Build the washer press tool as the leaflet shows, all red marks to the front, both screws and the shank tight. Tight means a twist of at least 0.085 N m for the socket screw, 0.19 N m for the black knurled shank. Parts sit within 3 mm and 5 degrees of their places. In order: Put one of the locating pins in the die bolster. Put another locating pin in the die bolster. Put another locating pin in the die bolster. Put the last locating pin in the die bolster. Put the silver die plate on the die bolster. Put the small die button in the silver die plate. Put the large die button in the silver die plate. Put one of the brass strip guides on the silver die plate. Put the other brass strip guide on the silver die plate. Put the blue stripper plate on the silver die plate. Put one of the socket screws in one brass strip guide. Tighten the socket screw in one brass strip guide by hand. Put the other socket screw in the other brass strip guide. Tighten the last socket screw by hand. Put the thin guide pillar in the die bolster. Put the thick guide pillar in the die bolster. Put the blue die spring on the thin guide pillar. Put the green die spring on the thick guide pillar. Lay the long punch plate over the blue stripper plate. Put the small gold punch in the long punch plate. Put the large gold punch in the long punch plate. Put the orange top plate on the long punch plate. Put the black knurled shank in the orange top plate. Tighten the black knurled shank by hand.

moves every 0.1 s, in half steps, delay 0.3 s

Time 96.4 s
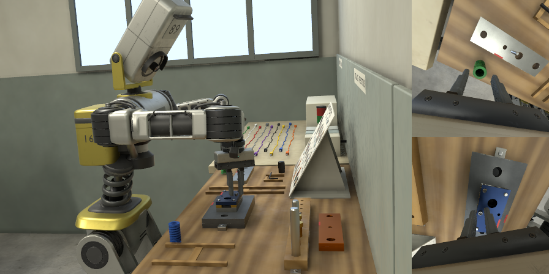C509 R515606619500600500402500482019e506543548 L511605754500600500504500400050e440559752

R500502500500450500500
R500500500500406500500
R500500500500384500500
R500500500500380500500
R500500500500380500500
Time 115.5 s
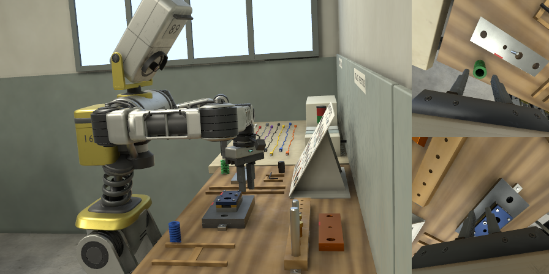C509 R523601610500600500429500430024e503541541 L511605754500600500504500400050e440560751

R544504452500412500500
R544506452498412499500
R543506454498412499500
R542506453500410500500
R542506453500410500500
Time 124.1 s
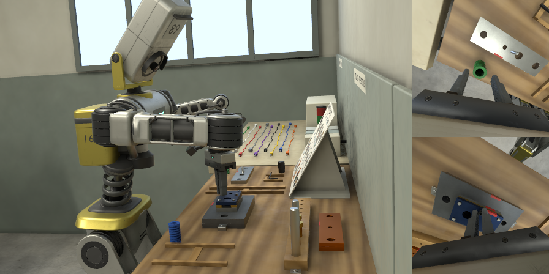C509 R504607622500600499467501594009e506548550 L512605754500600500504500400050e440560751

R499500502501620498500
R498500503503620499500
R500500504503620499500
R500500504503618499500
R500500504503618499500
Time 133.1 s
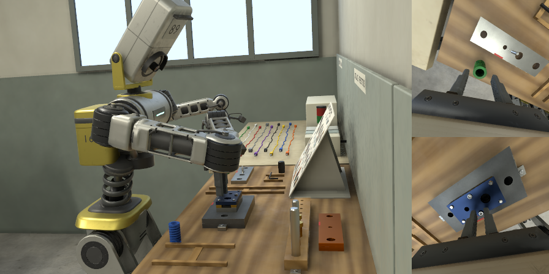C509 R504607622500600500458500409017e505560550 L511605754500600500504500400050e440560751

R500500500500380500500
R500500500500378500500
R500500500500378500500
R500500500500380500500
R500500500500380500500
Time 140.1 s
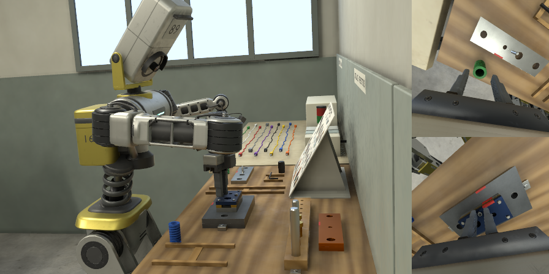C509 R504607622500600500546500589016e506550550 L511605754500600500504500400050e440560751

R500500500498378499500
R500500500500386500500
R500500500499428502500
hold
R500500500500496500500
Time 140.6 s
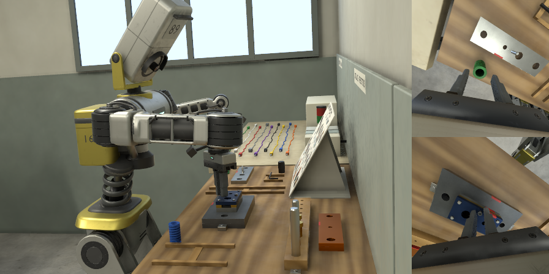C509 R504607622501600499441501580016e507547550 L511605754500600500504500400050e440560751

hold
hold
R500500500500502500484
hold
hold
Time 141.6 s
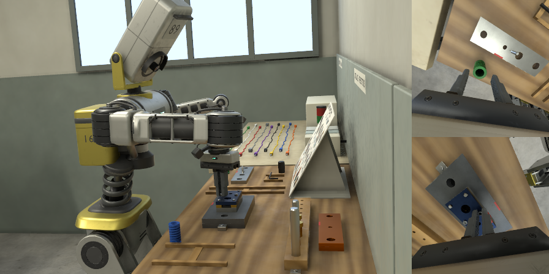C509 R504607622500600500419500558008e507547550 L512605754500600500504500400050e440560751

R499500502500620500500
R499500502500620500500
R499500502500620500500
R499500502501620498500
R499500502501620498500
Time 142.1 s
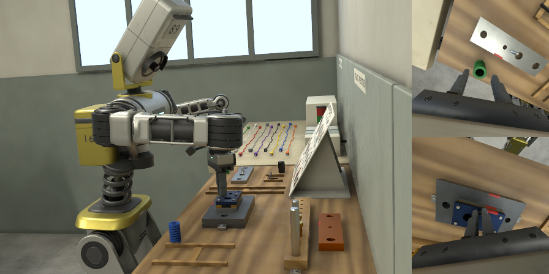C509 R504607621500600499484501599008e506548550 L512605754500600500504500400050e440560751

R498500503503620499500
R498500503503620499500
R500500504503620499500
R500500504502620501500
R500500504503622499500
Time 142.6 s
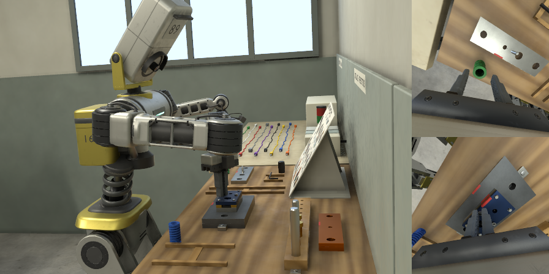C509 R504607621500600499581501559008e506551550 L512605754500600500504500400050e440560751

R500500504501622498500
R501500506501620498500
R502500504501620498500
R502500504503620499500
R502500504501620498500
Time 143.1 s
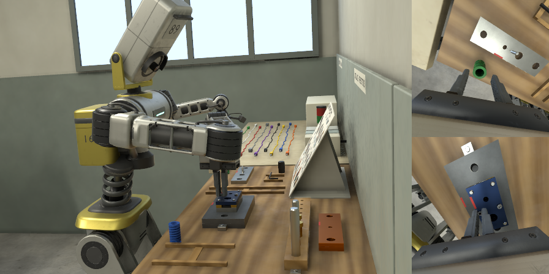C509 R504607621500600500589500453008e505555549 L511605754500600500504500400050e440560751

R502500504501620498500
R503500502501622498500
R503500502501622498500
R503500502501620498500
R503500502501620498500
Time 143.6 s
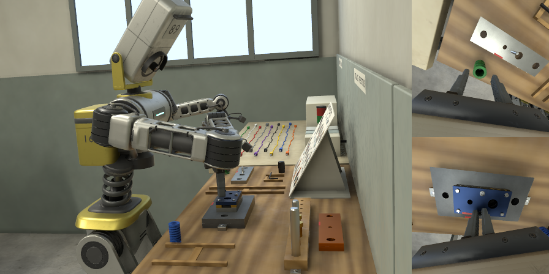C509 R504607621500600500499500400008e505559550 L511605754500600500504500400050e440560751

R502500501501614498510
R502500501501572498508e499506502
R502500501500518500500
R500498500500454500500
R500500500500406500500
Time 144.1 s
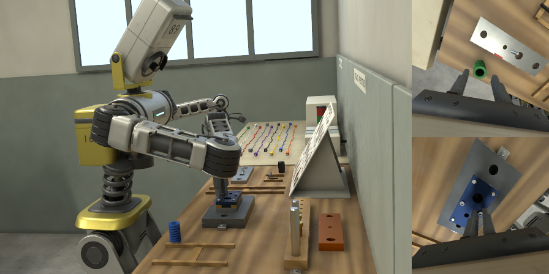C509 R504607622500600500411500455018e504564551 L511605754500600500504500400050e440560751

R500500500500384500500
R501500498500380500500
R500500500500380500500
R500500500500380500500
R500500500500380500500
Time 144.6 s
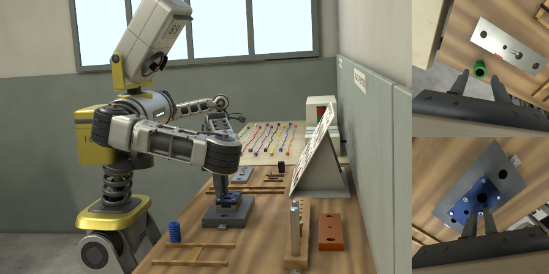C509 R504607622500600500439500421016e504561550 L511605754500600500504500400050e440560751

R500500500500380500500
R500500500500380500500
R500500500500378500500
R500500500500378500500
R500500500500380500500
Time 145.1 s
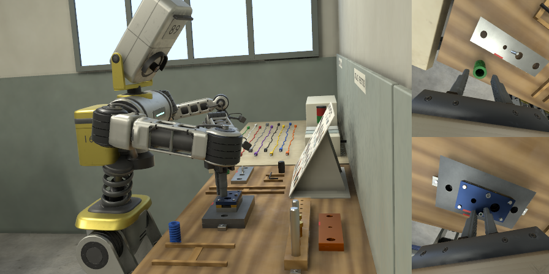C509 R504607622500600501543501410016e505557549 L511605754500600500504500400050e440560751

R500500500500380500500
R500500500500380500500
R500500500500380500500
R500500500500380500500
R498500499500380500500
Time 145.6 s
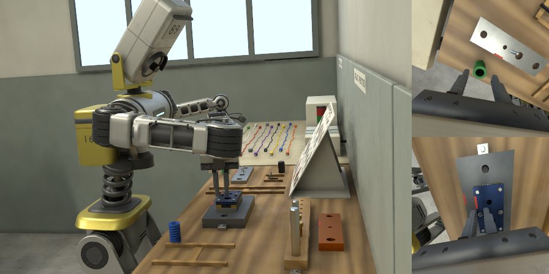C509 R504607622500600500600500499016e506553549 L511605754500600500504500400050e440560751

R500500500500378500500
R500500500500378500500
R500500500500380500500
R500500500498380499500
R500500500498380499500
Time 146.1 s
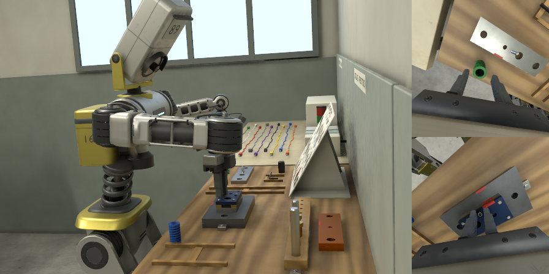C509 R504607622500600500546500589016e506550550 L511605754500600500504500400050e440560751

R500500500499380502500
R500500500499388502484
R500500500500428500500
R500500500500472500500
hold
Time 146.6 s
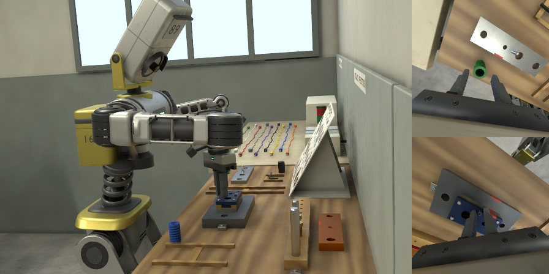C509 R504607622500600499441500581016e507547550 L511605754500600500504500400050e440560751

R500500500500508500500
R500500500500550500500
R500500500500594500500
R500498500500616500500
R499498502500620500500
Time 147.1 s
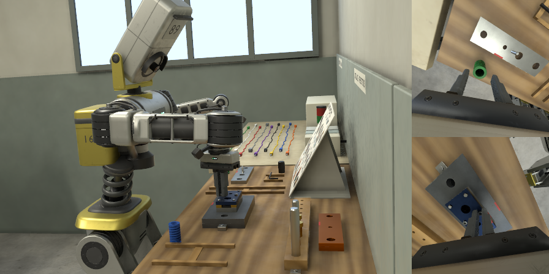C509 R504607622500600500419500559008e507547550 L511605754500600500504500400050e440560751

R499498502500620500500
R499498502501620498500
R499498502501622498500
R499498502500622500500
R498498503502620501500
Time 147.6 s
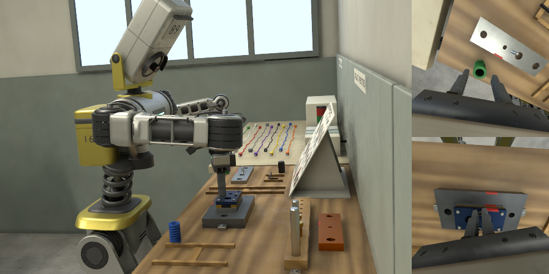C509 R504607621500600499506501600008e506549550 L512605754500600500504500400050e440560751

R498498503501620498500
R500498504501620498500
R500498504503620499500
R500498504503620499500
R500498504503620499500
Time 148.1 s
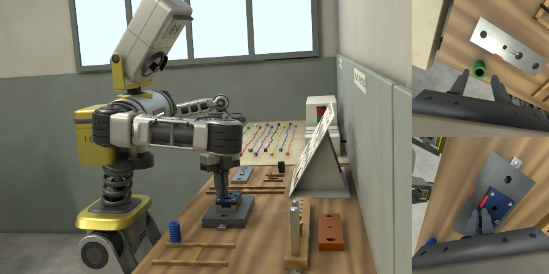C509 R504608621500600499592501539008e506552550 L512605754500600500504500400050e440560751

R502498504501622498500
R502496504501622498500
R502496504501620498500
R502496504501620498500
R502496504501622498500
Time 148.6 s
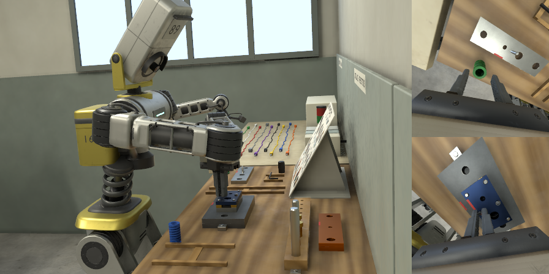C509 R504608621500600500576500435008e505555549 L511605754500600500504500400050e440560751

R503496502501622498500
R503496502501620498500
R503496502501620498500
R503496502501622498500
R502496501500614500500
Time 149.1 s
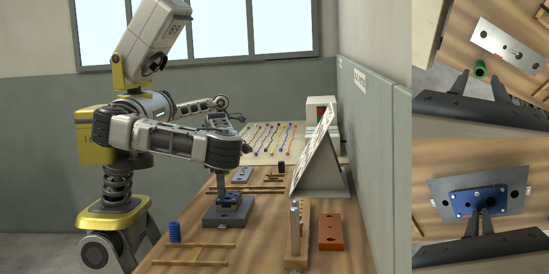C509 R504608621500600500476500403008e505559550 L511605754500600500504500400050e440560751

R502496501500572500500
R502496501501528498500
hold
hold
R502496501500500500510
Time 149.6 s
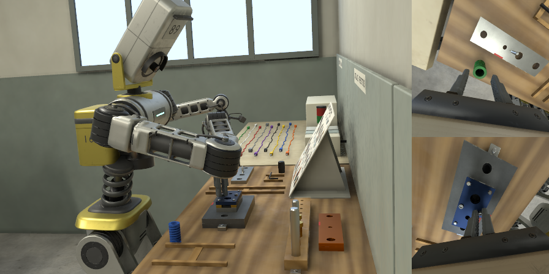C509 R504607621500600500407500464009e504564551 L512605754500600500504500400050e440560751

R502496501500500500509
hold
hold
hold
R500494500
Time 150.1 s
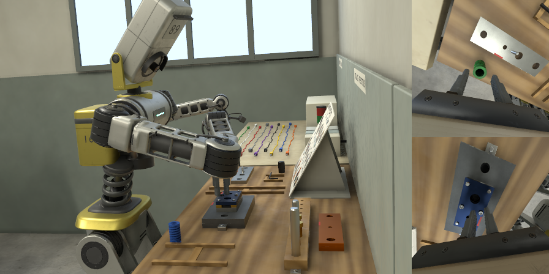C509 R504607622500600500406500466018e504564551 L511605754500600500504500400050e440560751

R501486498
R506478483500502500500
R516478463500508500515
R532476435500514500500e483464437
R540476414500516500500e471452415
R546474401500518500500e460458413
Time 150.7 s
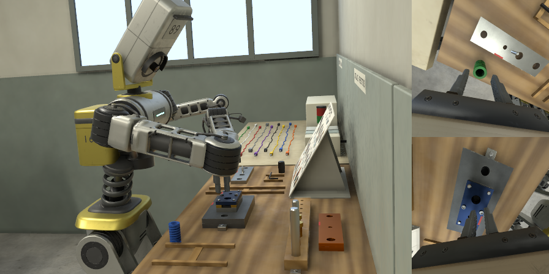C509 R505604619501600500405500467019e504562549 L511606754500600500504500400050e440560751

R549474396500520500500
R550474395499522502500
R550472395499522502500
R550474395500520500500
R550474395500520500500
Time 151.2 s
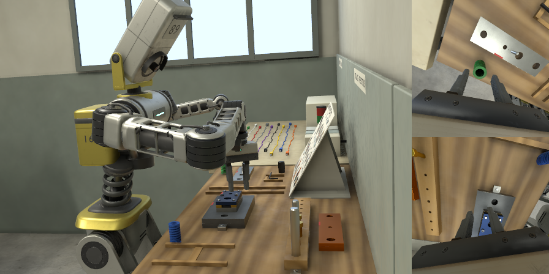C509 R517597595501600500401501483033e495553529 L511605754500600500504500400050e440560751

R550474395500522500500
R550476395498522499500
R552478396498520499500
R551480397500520500500
R547484404500520500500
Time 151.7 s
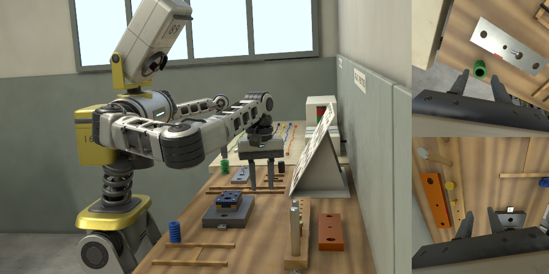C509 R531590567500600501400500503033e483549516 L511605754500600500504500400050e440560751

R540486414498518499500
R529490436498512499500
R519496460498508499500
R509502482
R505508496
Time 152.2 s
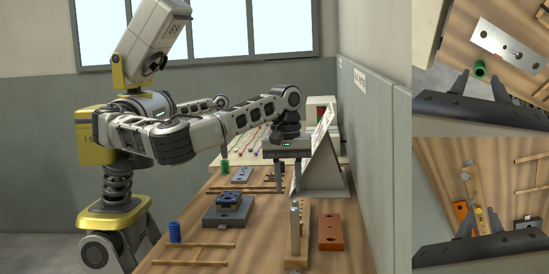C509 R543585541500600501402500521033e479546512 L511605754500600500504500400050e440560751

hold
hold
hold
R499512502
R501526503
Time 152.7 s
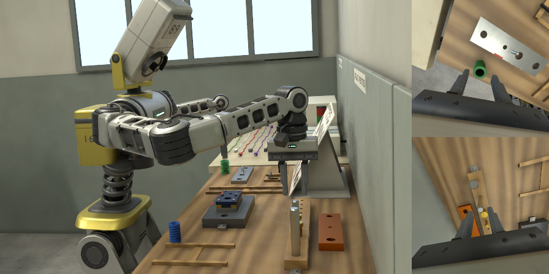C509 R545586538500600500403500523033e479546512 L511605754500600500504500400050e440560751

R500544500
R500558500
R500560500
R500550500
R500530500
R500514500
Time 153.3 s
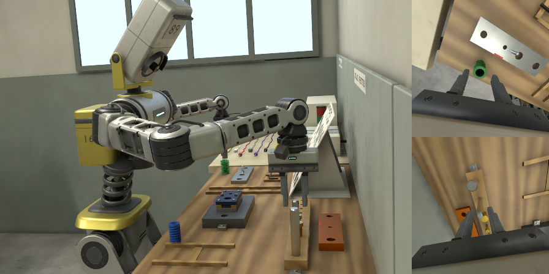C509 R545594538500600500403500523033e478550512 L511605754500600500504500400050e440560751

hold
hold
R500500500500500500468
hold
hold
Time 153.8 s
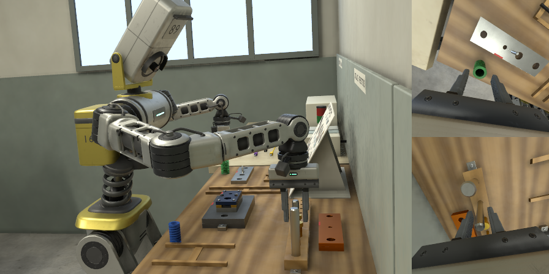C509 R545602538500600500403500523033e477553512 L511605754500600500504500400050e440560751

hold
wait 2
R500470500
R501442503
R495420518500494500500
R488416542500486500500
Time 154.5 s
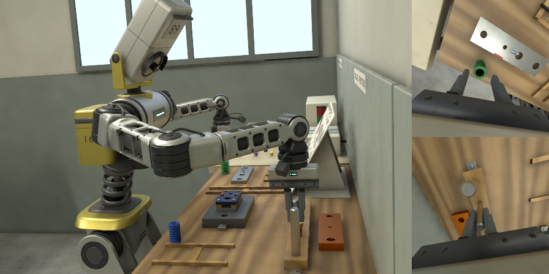C509 R544602538500600500403500523015e477553512 L511605754500600500504500400050e440560751

R481422571500476500500e519466512
R473438594500470500500e523454517 Le502494501
R469452608500464500500e525448521
R467462612500462500500e531452529
R466470616502460501500
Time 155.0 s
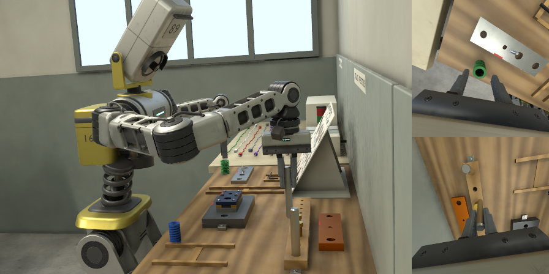C509 R542582549500600500401500510015e480545513 L512605754500600500504500400050e440560751

R465478615502462501500e542468546
R466484613500462500500e540464549
R468488614500462500500e543468558
R466496616500462500500e548488566
R466500616502462501500e548496573
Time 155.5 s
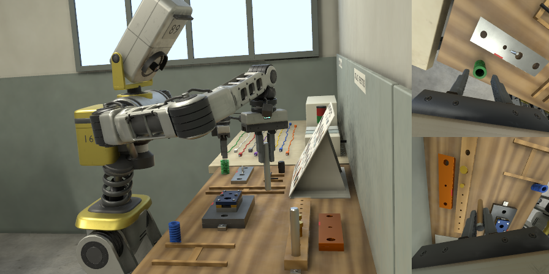C509 R533573579500600500403500475015e489534522 L512605754500600500504500400050e440559752

R468506614502460501500e545498578
R468512614500460500500e541496585
R468522614500462500500
R468530614500462500500
R468542606502464501500
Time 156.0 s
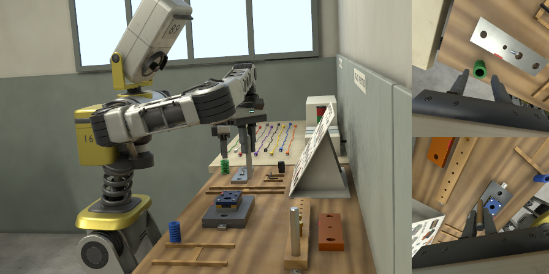C509 R523574610500600500418500442015e501530540 L512605754500600500504500400050e440559752

R473554592503470499500
R481572566501478498500
R488580542500486500500
R494556520502492501500
R498524506
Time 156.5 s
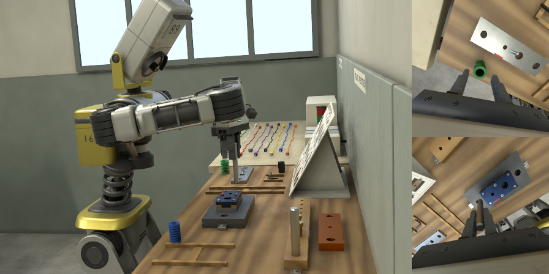C509 R515585638500600500441500420015e509533564 L511605754500600500504500400050e440559752

hold
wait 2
R501502498
R501508498
R500510500
R500508500
